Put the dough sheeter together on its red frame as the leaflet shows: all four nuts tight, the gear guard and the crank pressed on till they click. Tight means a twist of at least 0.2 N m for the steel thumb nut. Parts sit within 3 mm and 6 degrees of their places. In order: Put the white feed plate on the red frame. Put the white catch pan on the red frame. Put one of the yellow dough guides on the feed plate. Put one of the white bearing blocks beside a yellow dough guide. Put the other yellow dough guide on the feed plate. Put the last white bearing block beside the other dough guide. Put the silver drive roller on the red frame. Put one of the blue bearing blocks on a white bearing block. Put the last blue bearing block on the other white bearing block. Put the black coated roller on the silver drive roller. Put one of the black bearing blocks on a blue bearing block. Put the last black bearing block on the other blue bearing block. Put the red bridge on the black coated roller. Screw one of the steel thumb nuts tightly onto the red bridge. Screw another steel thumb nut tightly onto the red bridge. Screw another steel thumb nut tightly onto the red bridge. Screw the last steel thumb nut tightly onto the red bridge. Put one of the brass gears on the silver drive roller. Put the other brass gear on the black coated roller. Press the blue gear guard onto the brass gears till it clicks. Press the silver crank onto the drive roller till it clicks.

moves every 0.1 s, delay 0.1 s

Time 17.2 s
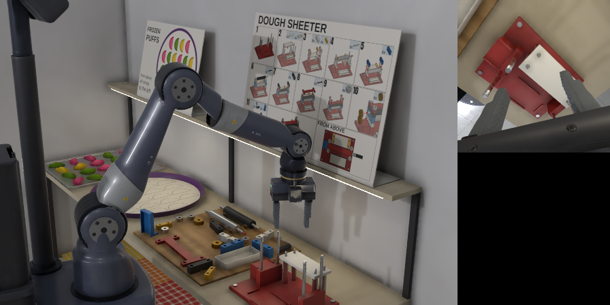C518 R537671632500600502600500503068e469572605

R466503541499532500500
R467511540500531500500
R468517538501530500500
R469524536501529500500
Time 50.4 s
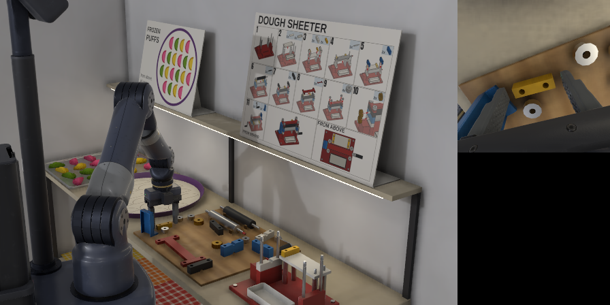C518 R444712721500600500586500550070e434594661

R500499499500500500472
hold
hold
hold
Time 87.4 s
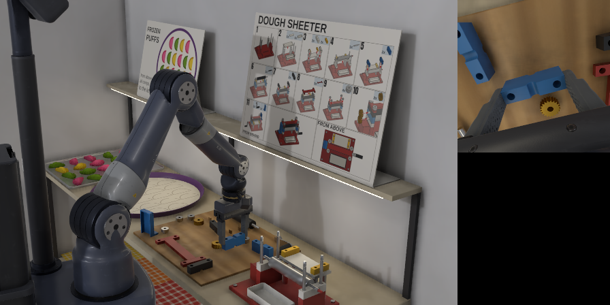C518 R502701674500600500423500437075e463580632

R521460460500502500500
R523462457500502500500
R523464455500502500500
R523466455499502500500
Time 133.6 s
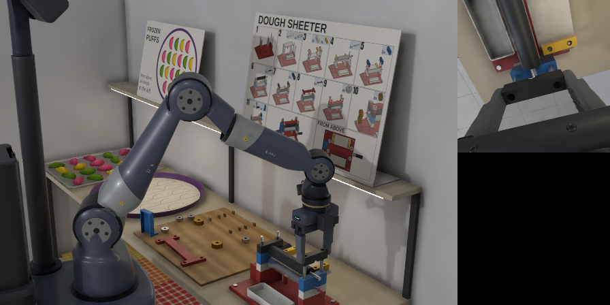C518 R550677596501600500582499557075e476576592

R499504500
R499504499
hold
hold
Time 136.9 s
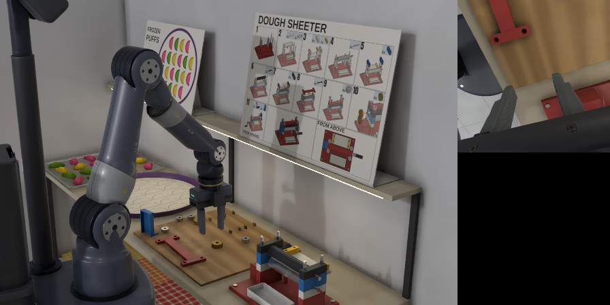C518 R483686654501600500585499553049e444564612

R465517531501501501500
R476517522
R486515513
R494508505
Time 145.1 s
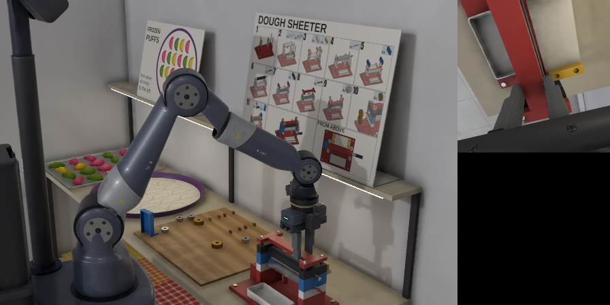C518 R544680604502600501582498557027e474574595

hold
R500501500500501501500
R501500501
R501500500
R501499499
R500499498500500499500
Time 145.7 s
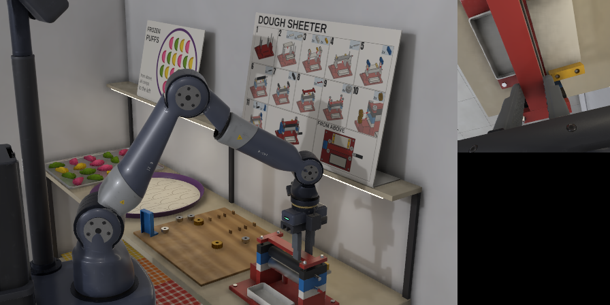C518 R544680604500600500582500557027e474575595

R499498498
R497498500500499500500
hold
R498499501
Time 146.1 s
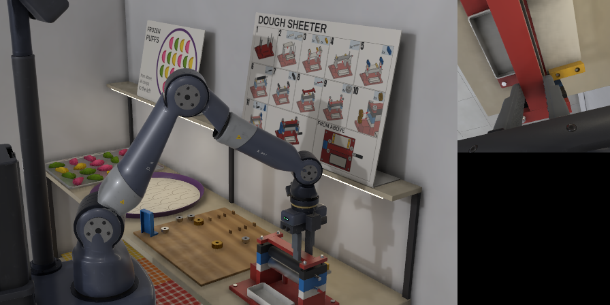C518 R544680604501600500582499557027e474574595

R498499501
R499499502501500500500
R500499502501501500500
R501499502
R501499501
R500499500
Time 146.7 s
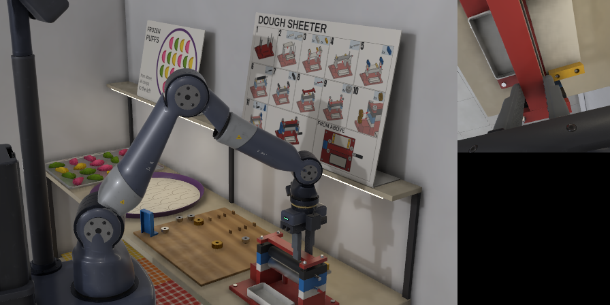C518 R544680604501600500582499557027e474574595

R499500500500500500500
hold
hold
R499502500
R499506500501500500510
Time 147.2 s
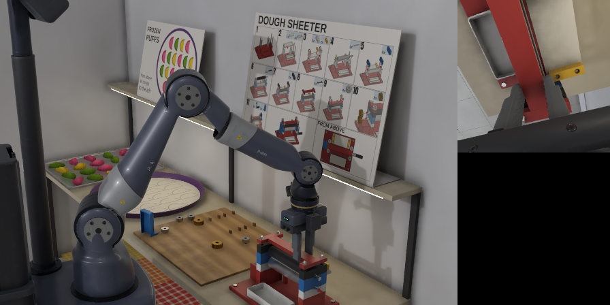C518 R544681604501600500582499557027e474575595

R499505500501500500508
R499501500500500500500
hold
hold
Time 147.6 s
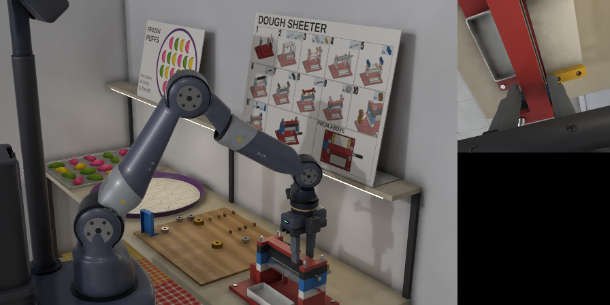C518 R544682604501600500582499557035e475575595

hold
R499491500500499500500
R498482502500497499500
R493480514501491498500
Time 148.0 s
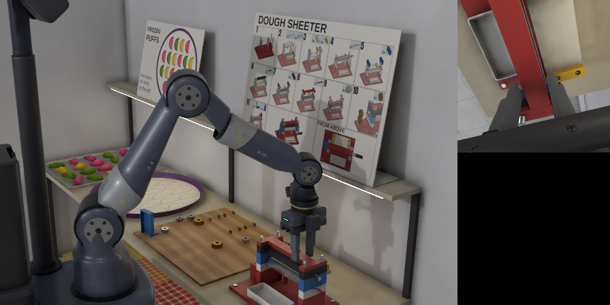C518 R544680604501600500581499558035e474575595

R486483527502486498500
R480487542502483497500
R476492551501481497504
R474497555501481497500
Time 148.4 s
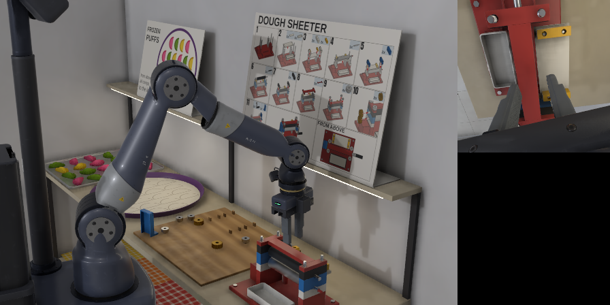C518 R538674618505600503567495574035e467570599

R474500554502483496506
R474502555502483496500
R474504555501483497500
R475506555501483497500
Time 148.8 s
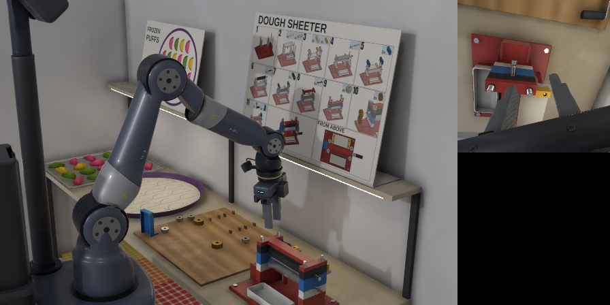C518 R527674642509599506545491589042e460568606

R475508555501483496500
R476511554501484496500
R477514555501484496500
R478517555500483496500
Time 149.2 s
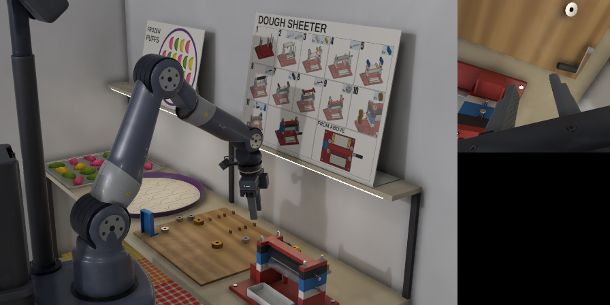C518 R516678666513599509521489597042e457569616

R480520551500484496500
R484525545500485496500
R489527536501487497500
R495525523501491498500
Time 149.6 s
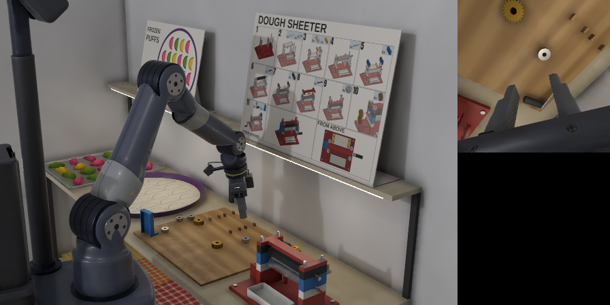C518 R508688687516598511497489599042e457575629

R499519511501495498500
R501509503
hold
R500499499
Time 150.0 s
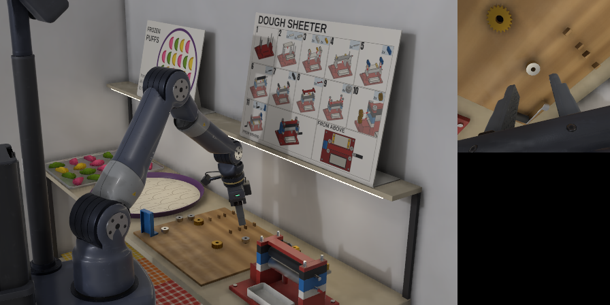C518 R507695692518598513490489599042e459580636

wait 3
R500499498
R501499497
hold
hold
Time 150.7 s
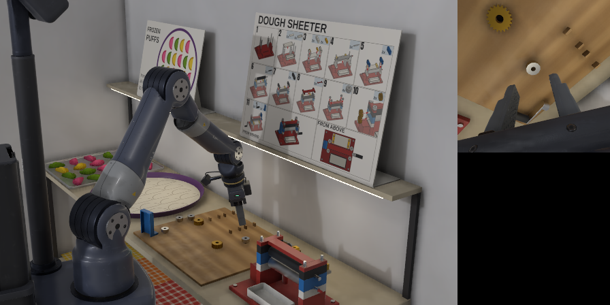C518 R508695692518598513491488599042e459580635

hold
R501508500
R503518502
R505528503
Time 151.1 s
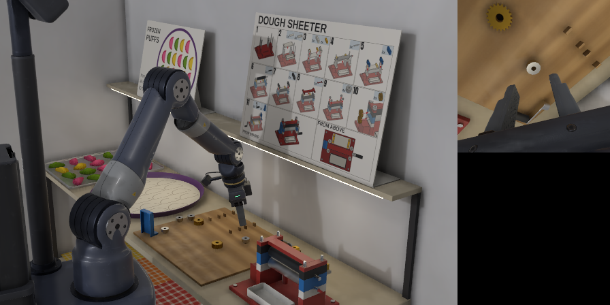C518 R508696692518598513491488599042e460581636

R506532503499500501500
R504525502497500504500
R503515502495500508500
R502508500495500509500
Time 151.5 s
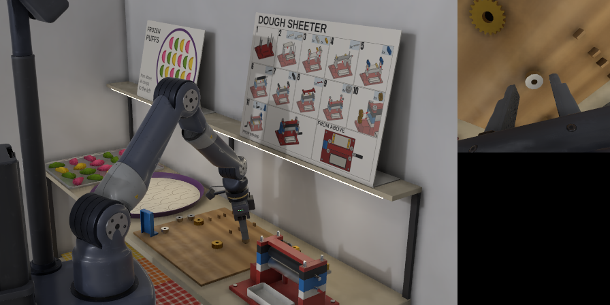C518 R510708694515598511491491599042e465589642

R501506499495500508500
R500505499495500506500
R499506499496500505500
hold
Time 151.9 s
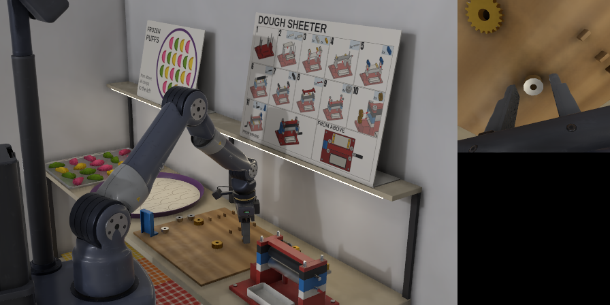C518 R511712694502600502492498600042e470596646

R500501499500500501500
hold
R499499499500500500473
hold
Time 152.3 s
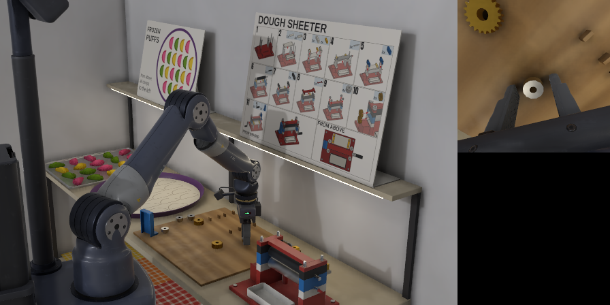C518 R511713694500600501492499600042e471597646

hold
R500499499
hold
hold
